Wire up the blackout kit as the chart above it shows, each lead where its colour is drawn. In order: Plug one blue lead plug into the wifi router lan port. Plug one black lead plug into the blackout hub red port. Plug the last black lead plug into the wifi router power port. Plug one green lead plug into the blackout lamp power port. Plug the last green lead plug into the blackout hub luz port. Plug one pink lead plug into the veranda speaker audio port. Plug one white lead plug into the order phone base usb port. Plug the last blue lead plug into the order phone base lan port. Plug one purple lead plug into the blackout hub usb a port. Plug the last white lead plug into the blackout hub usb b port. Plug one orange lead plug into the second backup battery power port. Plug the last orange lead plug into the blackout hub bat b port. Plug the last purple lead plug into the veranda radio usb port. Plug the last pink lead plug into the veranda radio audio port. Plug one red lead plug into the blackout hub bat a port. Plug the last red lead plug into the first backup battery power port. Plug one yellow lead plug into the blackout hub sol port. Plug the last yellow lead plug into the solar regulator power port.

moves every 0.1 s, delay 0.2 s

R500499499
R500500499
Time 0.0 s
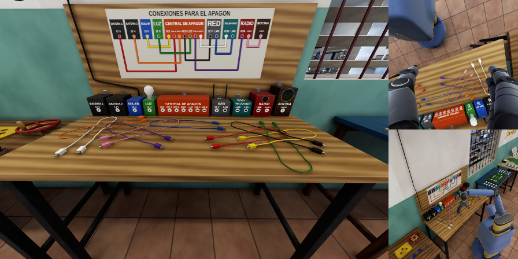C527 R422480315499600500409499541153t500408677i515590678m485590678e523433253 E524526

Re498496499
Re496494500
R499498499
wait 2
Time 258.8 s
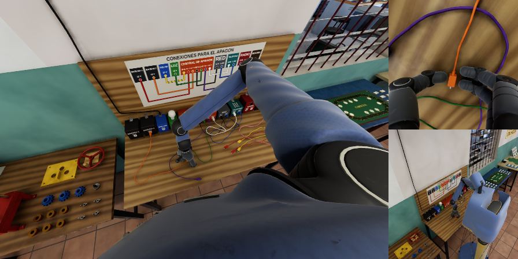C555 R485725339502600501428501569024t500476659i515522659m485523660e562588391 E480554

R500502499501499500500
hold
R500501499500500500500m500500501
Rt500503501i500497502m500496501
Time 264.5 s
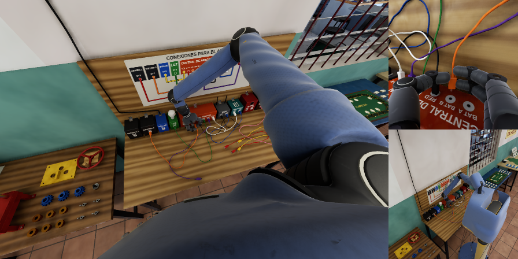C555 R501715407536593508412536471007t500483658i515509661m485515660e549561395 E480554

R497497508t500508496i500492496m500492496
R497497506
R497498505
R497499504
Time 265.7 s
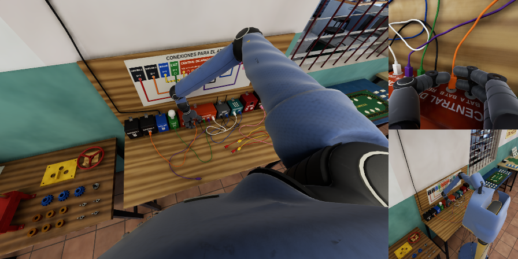C555 R499715415531595508410532471006t500483658i515509661m485515660e551561395 E480554

Re500507500
hold
R497498506
hold
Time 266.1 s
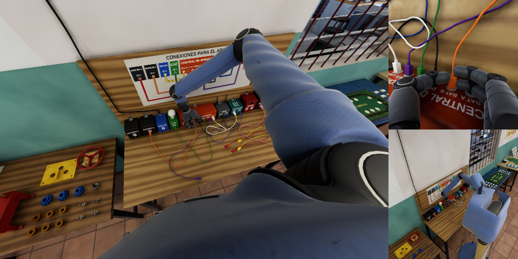C555 R499715415531595508410532470006t500483658i515508660m485515660e552561396 E480554

hold
R498498502
R499498498
R500498498
hold
R499498498
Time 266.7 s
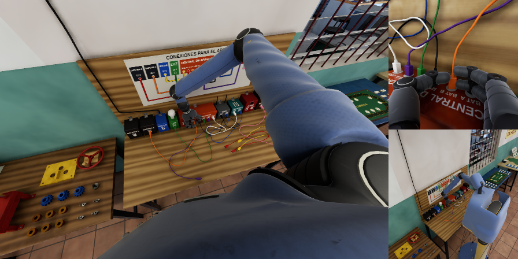C555 R499714414531595508410532470006t500483658i515508660m485515660e553561395 E480554

hold
hold
Rt500507496i500496496m500494496
Rt500499500i500506499m500502499
Rt500494501i500510499m500507500
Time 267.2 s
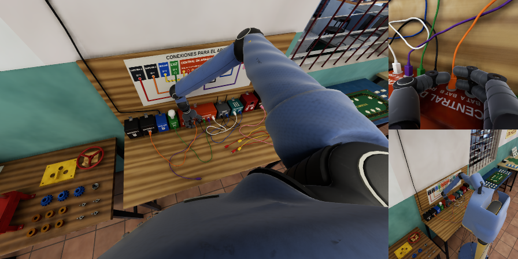C555 R499714414531595508410532471007t500483658i515509660m485515660e553561395 E480554

Rt500493501i500512500m500507500
Rt500493501i500510501m500506500
Rt500497500i500505500m500502500
Ri500502500
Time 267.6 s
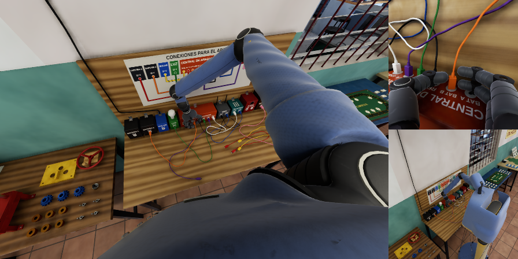C555 R499714414531595508410532471025t500475659i515522660m485523660e553561395 E480554

Rt500501500
hold
R500496498
R499487494500498501500
R499477487499495504500
R505473476497487509500
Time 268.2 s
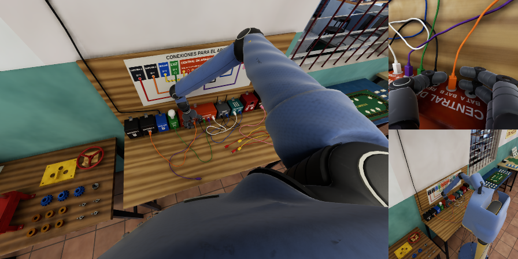C555 R499714413531595508410532470024t500476659i515522660m485523660e554560395 E480554

R511476468495477512500
R510484464495466510500e562497492
R504493464496460506500
R501499464497457502500e534517493
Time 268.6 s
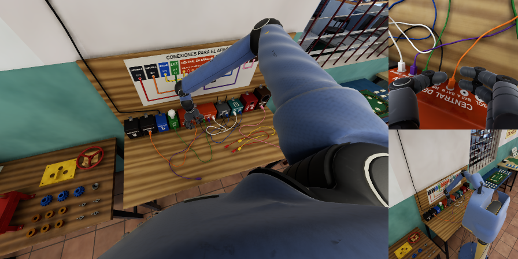C555 R501704403516598510417519447024t500476659i515523660m485523660e575553393 E480554

R498500465498457501500e528515494
R500500465498457501500e522505495
R500498465498457501500e518501495
R501499464498457501500e526513492
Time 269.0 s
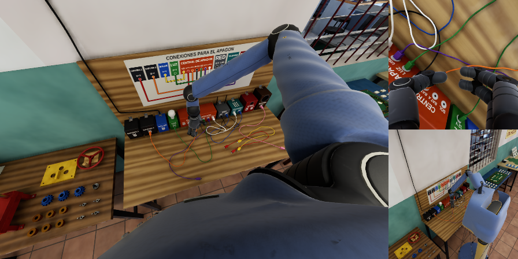C555 R501704387505599513473514405024t500476659i515523660m485523660e585557390 E480554

R501499465498457501500e525513492
R501500466498457500500
R499499467498457500500
R499499466498457500500e511506495
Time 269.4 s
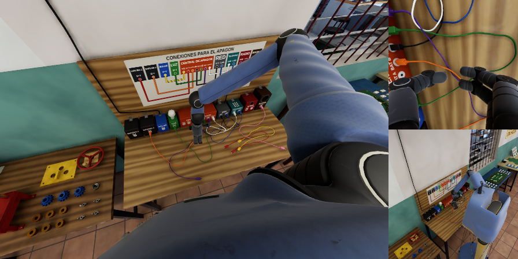C555 R501704374497599511529511405024t500476659i515523660m485523660e592560389 E480554

R499499466499457499500e513515495
R500499466499457499500
R500499465499456499500
R499498466499457499500
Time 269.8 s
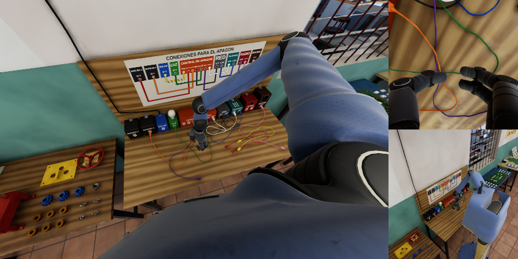C555 R501704360494600506580509441024t500476659i515523660m485523660e595564388 E480554

R499500466499457498500e487498505
R499500466499456498500e490511501
R499499467500457498500e493518500
R500499465500457498500
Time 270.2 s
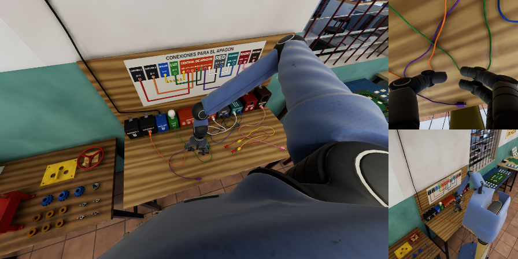C555 R501704344494600500599506510024t500476659i515523660m485523660e589566389 E480554

R499499466501457499500
R499499465501457499500
R499499465501457498500e469505507
R499499466501458498500e465505506
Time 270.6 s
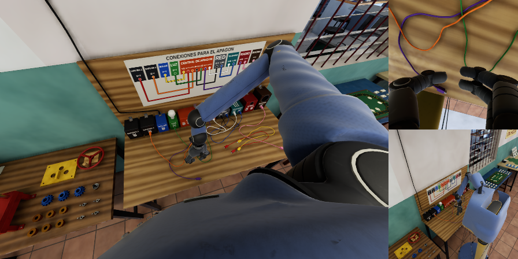C555 R501704329497600498573503569024t500476659i515523660m485523660e580571391 E480554

R499501466501458499500e471515502
R500509466501458499500e473526499
R500517468501461498500e471532498
R499523476501470498500e480536494
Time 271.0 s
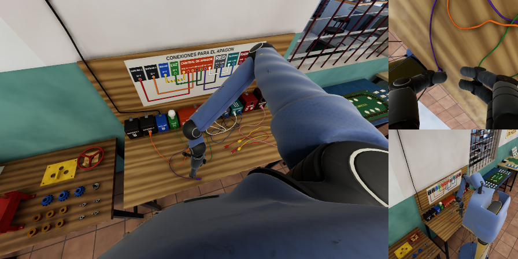C555 R501705317500600499526501597024t500476659i515523660m485523660e564577393 E480554

R499523485500481498500e492531493
R500515492500491499500
hold
R499499498
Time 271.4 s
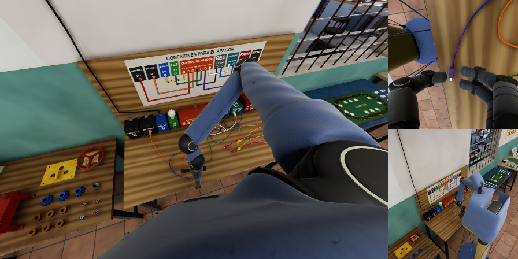C555 R501715308503600500486500599024t500476659i515523660m485523660e557590391 E480554

hold
R499500499
R499505500500499500500
R499511500500498500500
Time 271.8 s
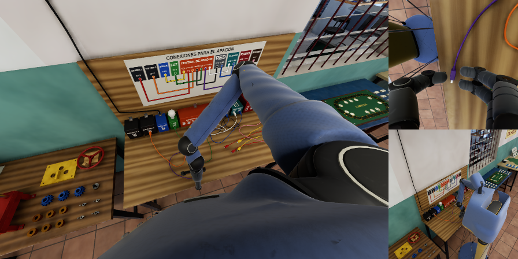C555 R501715308503600500486500599024t500476659i515523660m485523660e557590391 E480554

R499515499
R499515498
R500512498
R500509499
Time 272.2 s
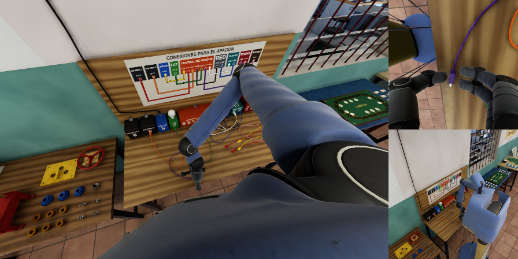C555 R501720308503600500484500599024t500476659i515523660m485523660e558594389 E480554

R500505499
hold
hold
Rt500504500i500497501m500496500
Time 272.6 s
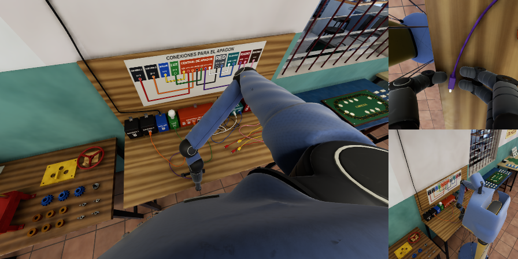C555 R501724309502600500484500599024t500476658i515522659m485522660e559596389 E480554

Ri500496501m500495500
Rt500504500
Rt500503500i500496501m500496500
Ri500496501m500496501
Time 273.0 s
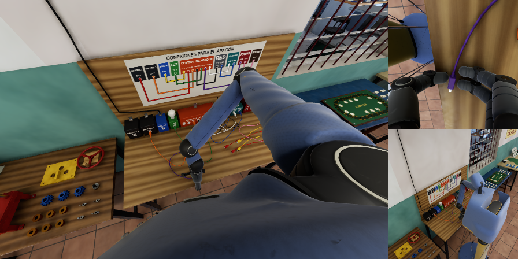C555 R501724309502600500484500599016t500480658i515519659m485518660e559596389 E480554

Rt500503501i500496501m500496501
Rt500503501i500496501m500495501
Rt500504500i500496501m500495500
Rt500499500i500496501m500500499
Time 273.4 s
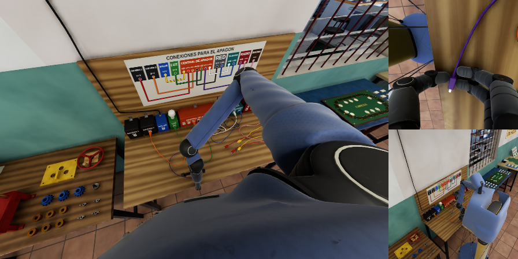C555 R501723309502600500484500599009t500483659i515515660m485514660e559596389 E480554

R500502498i500495500m500501500
Ri500495500
hold
Ri500496500
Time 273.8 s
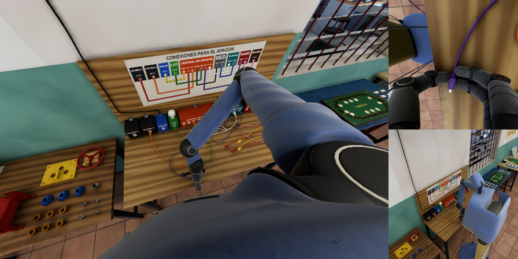C555 R501723309502600501484500599009t500482658i515512659m485514660e559596389 E480554

Ri500496500
hold
Rt500502500i500499500m500499500
Rt500507497i500496498m500495498
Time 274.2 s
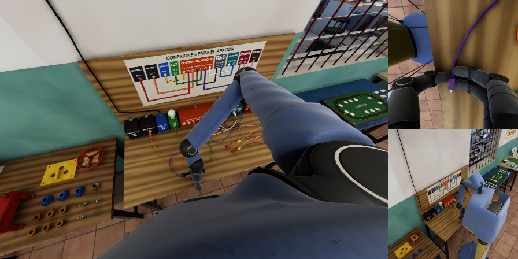C555 R501723309502600501484500599008t500481658i515510660m485514660e559596389 E480554

Rt500510495i500493496m500492496
Rt500511495i500492496m500491496
Rt500510495
hold
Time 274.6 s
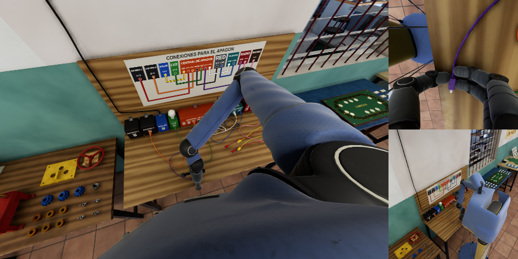C555 R501724309502600501484500599005t500484657i515510659m485513659e559596389 E480554

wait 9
R500490498
R500478498500502501500
R502469500501511503500
R505467502502522504500e517477503
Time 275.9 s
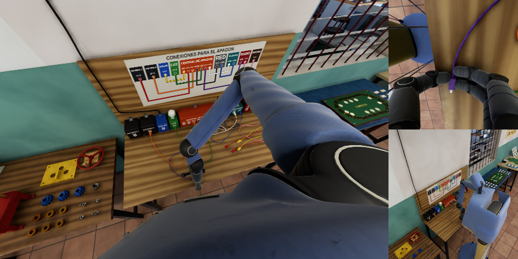C555 R501721308502600500484500599005t500484658i515510659m485513660e559594390 E480554

R507478503504531504500t500508496i500493497m500493497e513485502
R507491503505537503500t500510495i500492496m500491496e506498500
R506499503505538502500i500491496e496504500
R506499504506535502500e484502500
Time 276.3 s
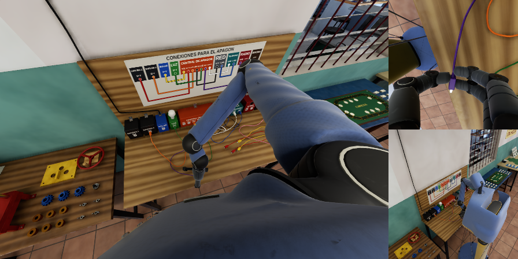C555 R503711310497600505520496598005t500484658i515510660m485513660e563589391 E480554

R506499504506534501500
R505499503506533500500
R505500502506532499500e451492502
R505499503506532498500e441482503
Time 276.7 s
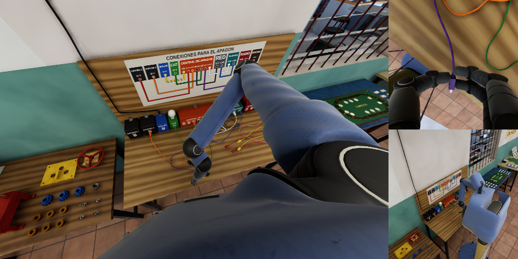C555 R506711312499599513568491573005t500484658i515509660m485513660e553589391 E480554

R505499504506534497500e449485501
R505499504505535496500e463490498
R506499504505538495500e467486498
R507499506506542494500e478486501
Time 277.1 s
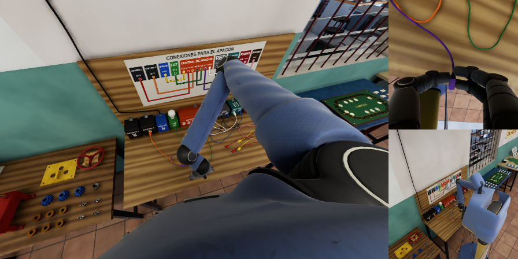C555 R509711315509598519594485532005t500484658i515509660m485513660e533584391 E480554

R506499506505544494500e497489502
R507499506504545493500
R507499507503546492500
R507499508502546492500
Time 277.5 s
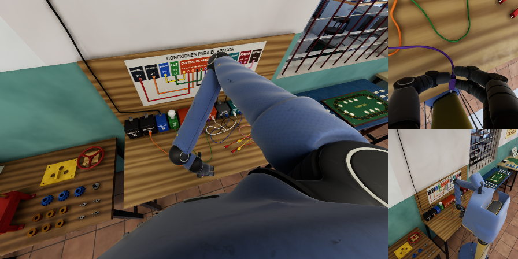C555 R513711317527595515593479470005t500484658i515509660m485513660e529580392 E480554

R507499508500545493500
R507499508499545493500e555493504
R507499508498546493500e562493502
R508499508497546493500
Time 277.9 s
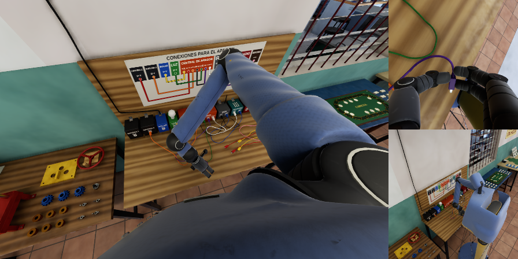C555 R517711320540591493550471419005t500484658i515509660m485513660e547577394 E480554

R509499508496545494500
R510499508495546495500
R510499508494545496500e587503481
R510500507494543498500e584501476
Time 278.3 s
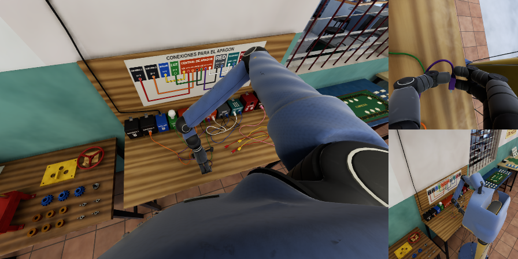C555 R521710324531586459476465409005t500484658i515509660m485513660e577577391 E480554

R510500507494542498500
R510499506495540499500
R510499505495539500500
R510499504494538501500e576502455
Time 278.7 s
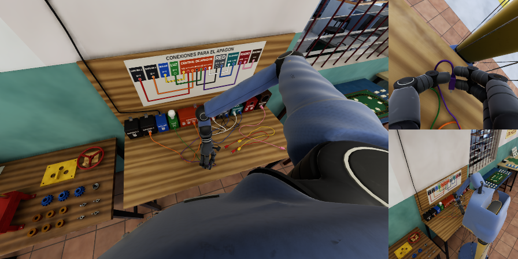C555 R523710326507581442432461438005t500484658i515509660m485513660e610578379 E480554

R510499504494538502500e572500451
R509500504495538503500e569500446
R509500503496538503500e566499442
R510500502496539504500e562496439
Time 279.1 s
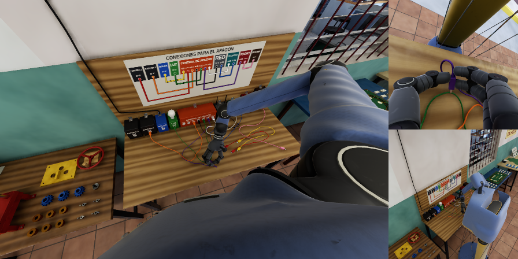C555 R526710329468575443410457494005t500484658i515509660m485513660e639579360 E480554

R510499502496541505500e558493436
R510499501497543505500e552490436
R510500501497543506500e544489441
R510500501497543508500e534491449
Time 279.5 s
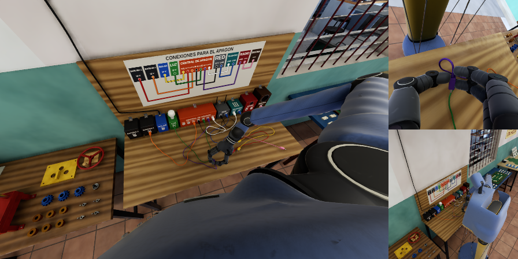C555 R530711331438570466424455547005t500484658i515509660m485513660e662577335 E480554

R512502501497539512500e523496462
R515506501497533516500
R517509500497524518500
R516510498497517518500
